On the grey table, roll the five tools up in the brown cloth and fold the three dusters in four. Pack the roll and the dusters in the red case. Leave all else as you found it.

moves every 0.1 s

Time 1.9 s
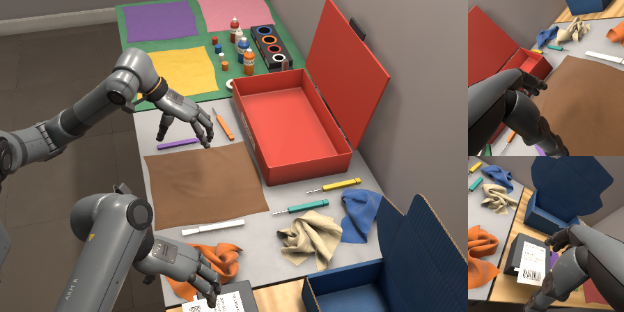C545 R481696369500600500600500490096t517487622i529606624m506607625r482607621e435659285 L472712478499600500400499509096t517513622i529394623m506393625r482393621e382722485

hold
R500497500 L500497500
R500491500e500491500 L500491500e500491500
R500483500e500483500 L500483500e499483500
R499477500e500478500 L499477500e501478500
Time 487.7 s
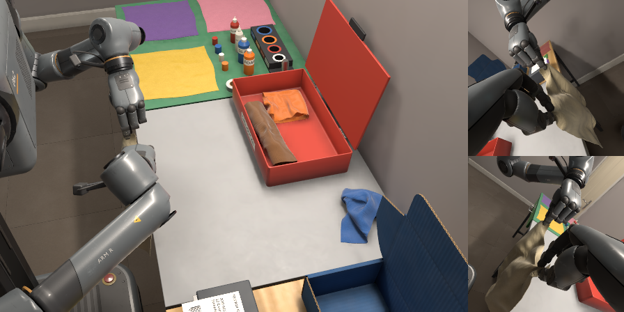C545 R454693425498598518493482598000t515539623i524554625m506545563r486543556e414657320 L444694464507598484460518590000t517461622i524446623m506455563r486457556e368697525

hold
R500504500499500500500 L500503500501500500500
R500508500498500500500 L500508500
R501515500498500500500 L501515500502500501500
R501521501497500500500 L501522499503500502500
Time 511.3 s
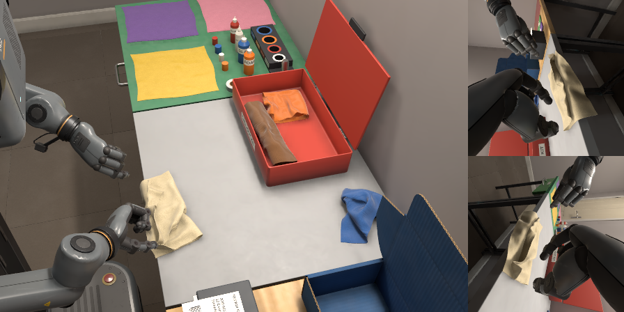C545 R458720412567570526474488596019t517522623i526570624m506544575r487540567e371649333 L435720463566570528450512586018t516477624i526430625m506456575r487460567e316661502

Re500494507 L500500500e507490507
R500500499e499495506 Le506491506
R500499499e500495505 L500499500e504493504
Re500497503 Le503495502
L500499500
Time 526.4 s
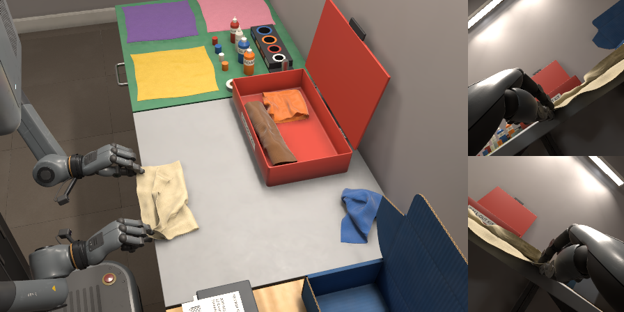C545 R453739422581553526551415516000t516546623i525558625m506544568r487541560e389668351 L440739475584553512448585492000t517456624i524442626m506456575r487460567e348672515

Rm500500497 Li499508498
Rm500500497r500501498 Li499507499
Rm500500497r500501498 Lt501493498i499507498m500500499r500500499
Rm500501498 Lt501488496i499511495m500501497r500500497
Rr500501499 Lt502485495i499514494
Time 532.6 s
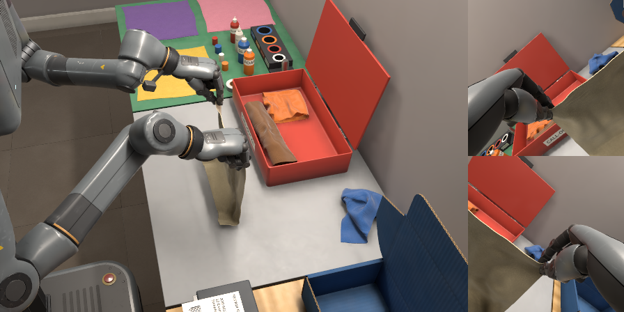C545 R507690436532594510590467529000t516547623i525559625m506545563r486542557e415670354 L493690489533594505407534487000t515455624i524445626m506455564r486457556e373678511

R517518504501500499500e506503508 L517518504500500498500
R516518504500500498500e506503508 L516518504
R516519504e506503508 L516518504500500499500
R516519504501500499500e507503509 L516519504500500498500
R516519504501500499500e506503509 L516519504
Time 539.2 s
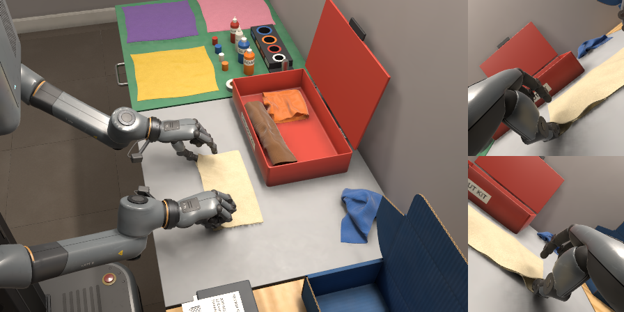C545 R497732433552584517580445525024t517519623i526574625m506544575r487540566e393674363 L483732487554584508417554488024t517482624i526426625m506456575r487460567e359677506

R492502497499500502500 L492502499500500501500
R491501498499500503500 L490500498500500503500
R489498498499500504500 L489498497499500504500
R489494497498500505500 L490493497499500505500
R490488496497501507500t500495500e476498515 L491487498499500507500t500503500e487498485
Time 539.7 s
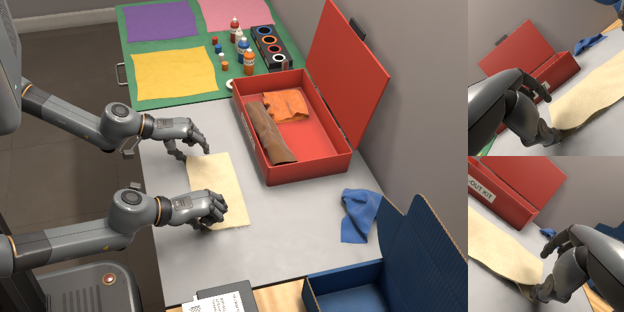C545 R492730432546588514584452526034t516509624i526574625m506544575r487540566e383673367 L478730485548588507413548487033t516491624i526426625m506456575r487460567e352676500

R492483497497501508500t500503500e490497500 L492484499499500508500t501495500e491498496
R494484499497500508500t500509500 L494484499499500509500t501492500e497498507
R496489500498499507500t500509500 L496488498500500507500t501492500
R498495500 L498495498500500504500
hold
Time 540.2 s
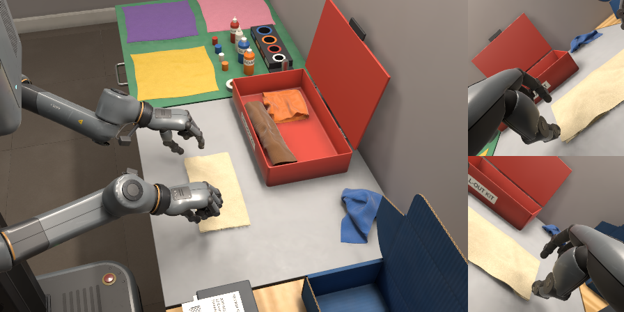C545 R489724431536593512588462528026t516517624i526574625m506544575r487540566e383672362 L475724484537593505408537486025t517482624i526426625m506456575r487460567e350676502

L500499500500500500500
hold
Re506499494
R501500500e517497481
R501500500e526495474
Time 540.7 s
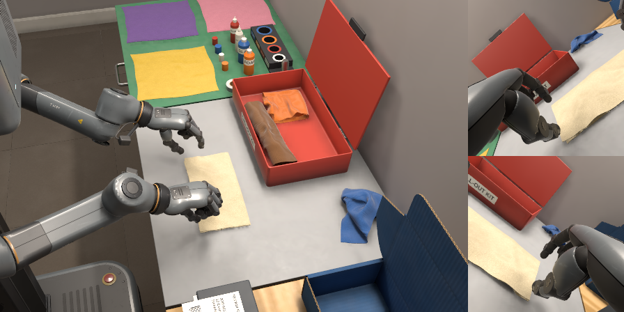C545 R489724431536593512588462528025t516518624i526574625m506544575r487540566e387671359 L475724484537593505408538486024t517482624i526426625m506456575r487460567e350676502

Re530492473
Re532490474
Re534489476
Re533488480 Lt499501500i500499500
R500499499e522491487 L501500500500501500500t500507500i501493500
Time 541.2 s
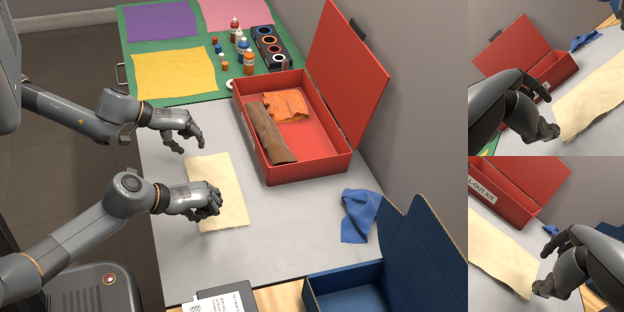C545 R489724431536593511588462528025t516518624i526574625m506544575r487540566e404666345 L475724484537593505408538487025t517482624i526425625m506456575r487460567e350676502

R499499498e507495494 L502499499500503501500t500512500i501488500
R496498497e498497496 L503498499501506503500t500516500i501484500
R494497495500499499500e495496494 L504497498501509504500t500516500i502485500
R493497493500499498500e493494493 L506496496500511504500
R492497492501499498500e492493492 L508496495501513505500t500505499
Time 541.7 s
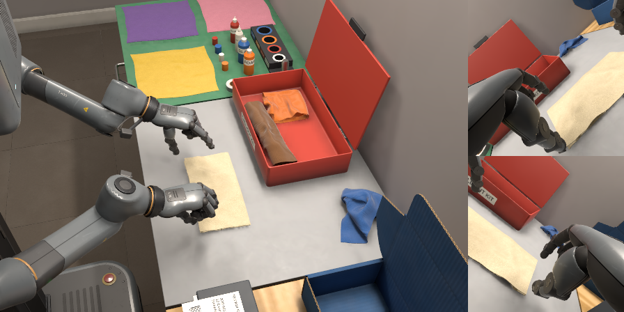C545 R486723428537592512587461529025t516518624i526574625m506544575r487540566e404663342 L478723483532595501405532501056t517503624i528405625m506456575r487460567e356675513

R492497492501499498500 L508496494501514506500
R492497492501499498500 L507497493501514506500
R491497492501499498500 L507497493501514506500
R490498492500499498500 L507498493501514506500
R491498493500499498500 L508498493501514506500
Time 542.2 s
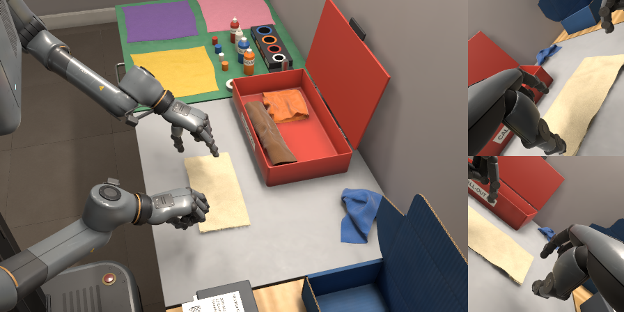C545 R481721424540590514585457530025t516518624i526574625m506544575r487540566e399659337 L481722479521598496406521528057t517504623i528404625m506456575r487460567e371670531

R491498493501499498500 L508498493500514506500
R491499493501499498500 L508499492501514506500
R490499493 L507500491501514505500
R490499494501499498500 L507500490501514504500
R490500494 L508500489502514503500
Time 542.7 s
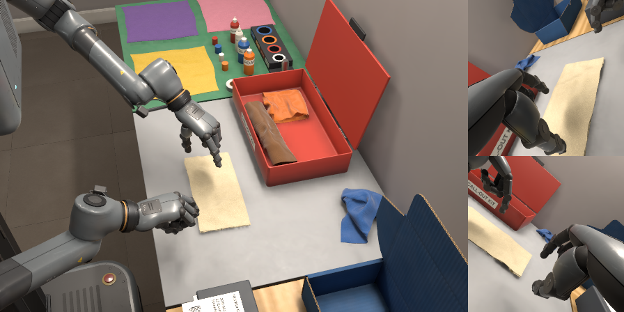C545 R476720420543589516583454530025t516518624i526574625m506544575r487540566e395655334 L485722474510599494416512553057t517504623i528404625m506456575r487460567e388661541

R490501494501498498500 L509501488502514502500
R490500495503498497500 L509502487502514502500
R490501494504498497500 L508502486502515502500
R490501494504497497500 L508502486502515502500
R490501494504497498500 L508504487503514503500
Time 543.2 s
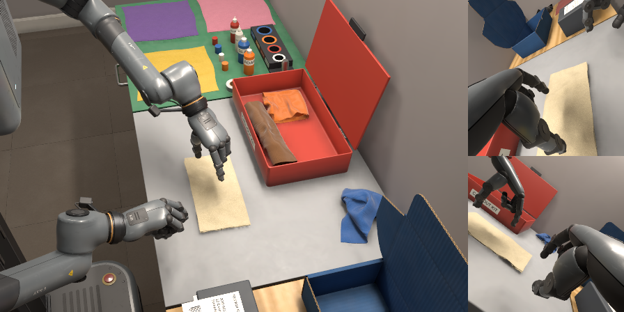C545 R470721417547585523579448531025t516518624i526574625m506544575r487540566e394650330 L490723467505600497433506574057t517504623i528404625m506456575r487460567e405653542

R489502494504498498500 L508505487503514503500
R489502495504498497500 L507505489502515502500
R488502495504497497500e511490492 L505505490502515502500
R489502495504497497500e512490492 L503509492502512502500
R489503495504497498500 L502513493501510502500
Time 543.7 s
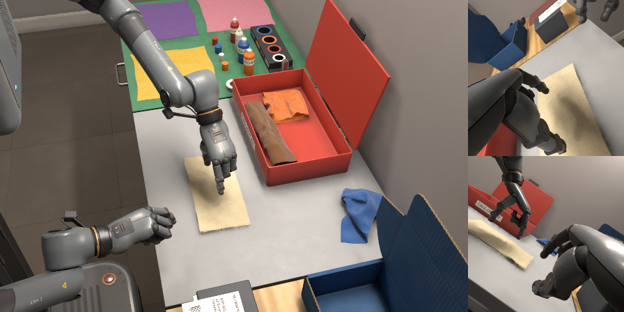C545 R464722414550581532575441530025t516518624i526574625m506544575r487540566e398644326 L493727461500600500455500589057t517504623i528404625m506456575r487460567e420645537

R490502496503498498500 L501516496501506501500
R492502497503498498500 L501518498
R494502498 L500516499
L500510500
R499500500 L500505500
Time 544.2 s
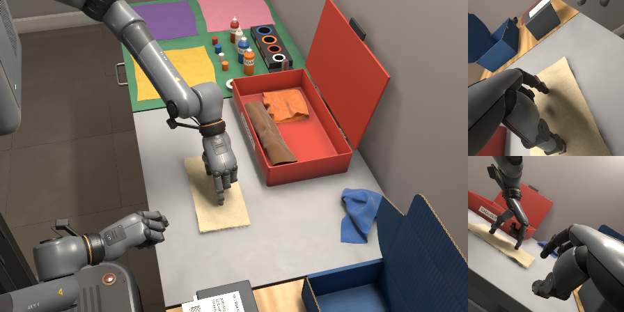C545 R461722413551578536573439530025t516518624i526574625m506544575r487540566e399643325 L493735460500600501458499591057t517504623i528404625m506456575r487460567e423647532

hold
hold
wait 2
L499501500
L500502500
L500502500
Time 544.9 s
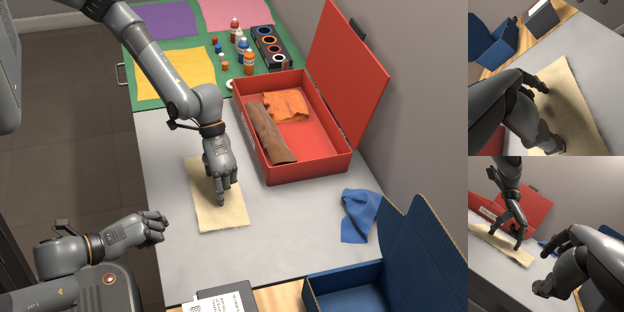C545 R461722413551578536573439530025t516518624i526574625m506544575r487540566e399643325 L493736460500600501458499591057t517504623i528404625m506456575r487460567e423648532

L500501500
L500502500
L500502500
L500502500
hold
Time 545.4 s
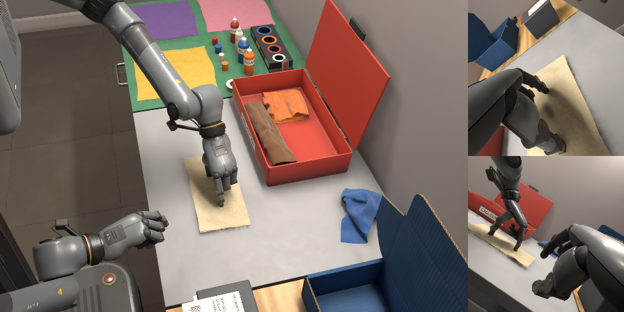C545 R461722413551578536573439530025t516518624i526574625m506544575r487540566e399643325 L493736460500600501458500591057t517504623i528404625m506456575r487460567e423648531

L500502500
R500500500
Li500500499
hold
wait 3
L499502500
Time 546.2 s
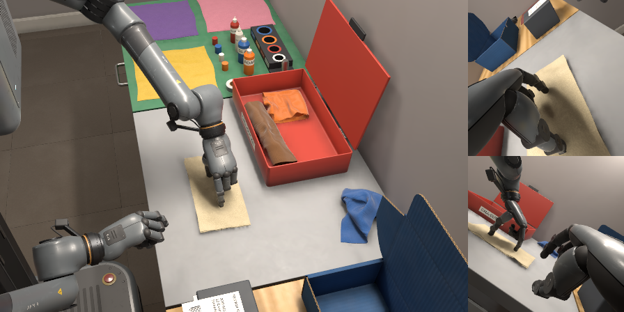C545 R461722413551578536573439530025t516518624i526574625m506544575r487540566e399643325 L493736460500600501458499591057t517504623i528404624m506456575r487460567e423648531

L498502500500499500500i500501501
L497502501500497501500t500499501
L495502501500494501500
L493502500501491500500
L491502501501490500500
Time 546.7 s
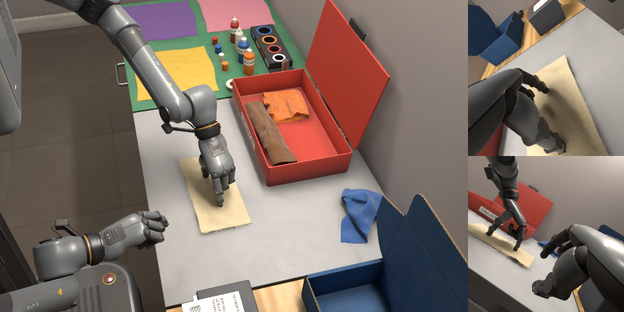C545 R461722413551578536573439530025t516518624i526574625m506544575r487540566e399643325 L491736460500600501449499586057t516503624i528403625m506456575r487460567e420650533

L490503501500489500500i500503500
L491502501500488500500t501495501i500507501m500500498r500500498
L491502501500488501500t501491501i499510501m500500497r500500497
L492503501500489500500t501493501i500507501m500500497r500500497
L492503501500489500500t501498500i500503500m500500497r500500497
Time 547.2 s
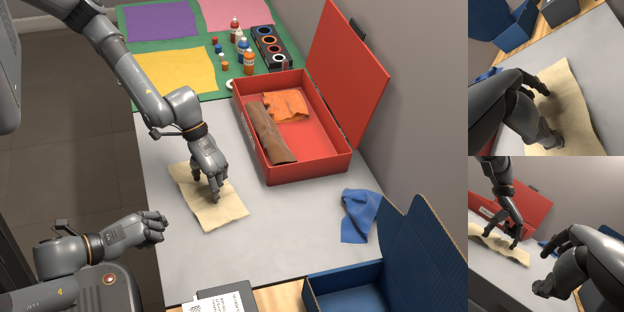C545 R461722413551578536573439530025t516518624i526574625m506544575r487540566e399643325 L487736460500600500432500573047t516497625i527410626m506456572r487460564e409658534

L493503501501488500500m500500497r500500497
L493503501501488500500t500502499i500499500m500500497
L493503501500488500500r500499499
L494502502500488501500t500502500r500499500
L495502502500488501500t501502500m500500501r500500502
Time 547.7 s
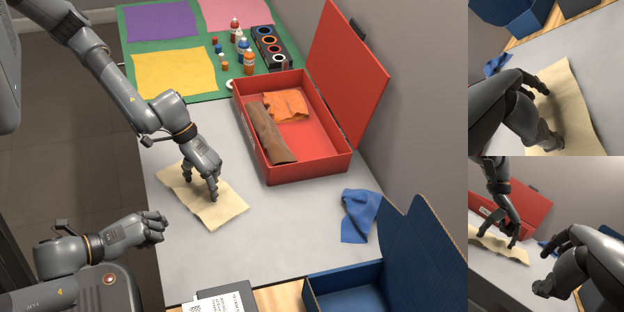C545 R461722413551578536573439530025t516518624i526574625m506544575r487540566e399643325 L484736460499600500419499558050t516499624i528408625m506456569r487459561e399665531

L495503501500488500500i500501500m500500502
L495502501501488500500m500500503r500501502
L495502502501488500500i500500499r500500502
L495503501500489500500t500501500m500500502
L495502501500489500500
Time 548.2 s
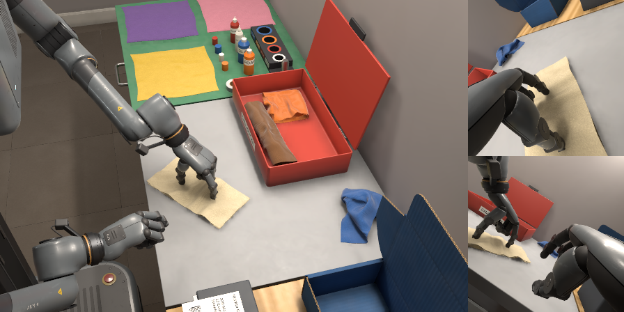C545 R461722413551578536573439530025t516518624i526574625m506544575r487540566e399643325 L481736461500600500407500537052t516501624i528407624m506456572r487459564e391670525

L496502502501488500500t501500500i500501501m500500501r500500501
L496502501501488500500
L495502501500488500500m500500501
L495502501500488500500
L496502501500488501500
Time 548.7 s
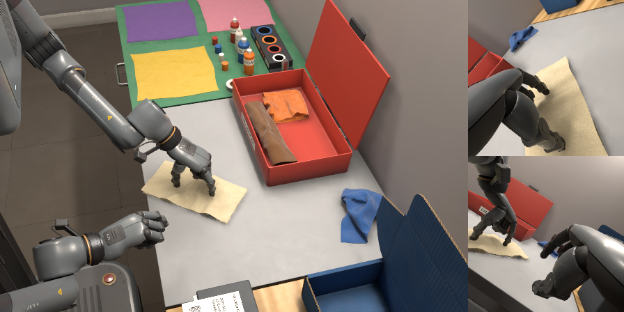C545 R461722413551578536573439530025t516518624i526574625m506544575r487540566e399643325 L479736461500600500401500516052t517501624i528407625m506456574r487459565e384674519

L496503501500488501500
L495503501501488500500
L495502501501488500500
L495502501500488501500
L496503501500488501500
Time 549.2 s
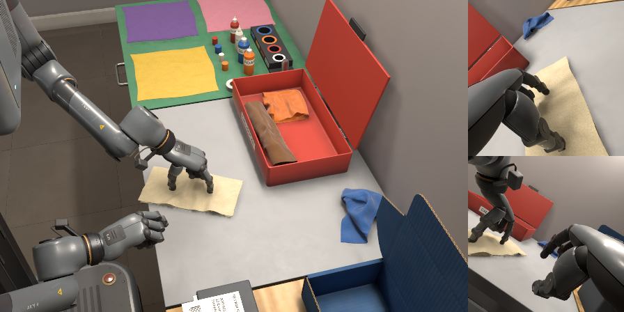C545 R461722413551578536573439530025t516518624i526574625m506544575r487540566e399643325 L477736461499600499400499494052t517501624i528407625m506456574r487459565e380677512

L496503501501488500500r500500501
L495502501501488500500
L495503501500488501500
L495503501500488501500
L495502501501488501500
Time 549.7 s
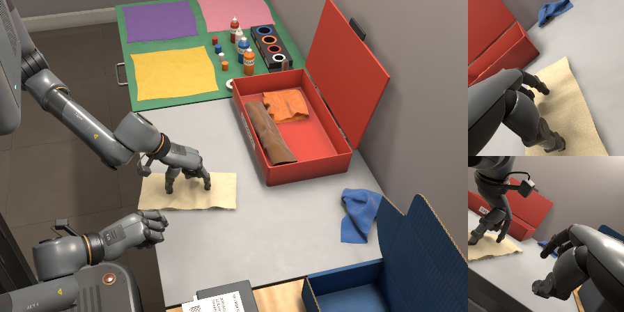C545 R461722413551578536573439530025t516518624i526574625m506544575r487540566e399643325 L475736461500600499404500473052t517501624i528407625m506456574r487459566e377679504

L495502501501489501500
L496503500500490500500
L497503500500491500500
L497502501500494501500
L498502501500497501500
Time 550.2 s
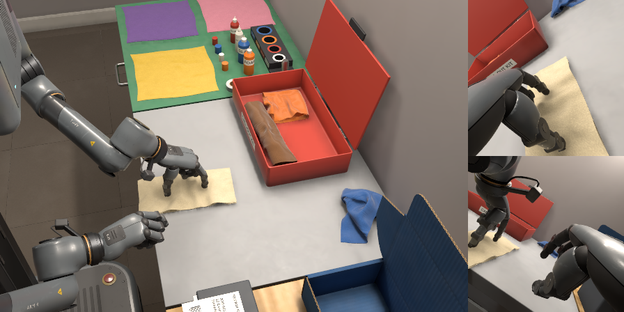C545 R461722413551578536573439530025t516518624i526574625m506544575r487540566e399643325 L473736460500600499409500459052t517501624i528407625m506456574r487459566e375679499

hold
hold
hold
R499500501501500499500i500501500 L499499501t500498500i500503500e503500503
R497501501 L499495501t500494500i500507500m500500499r500500499e504499507
R495501503502500499500 L500488502t500490500i499511500m500500497r500500497e506499511
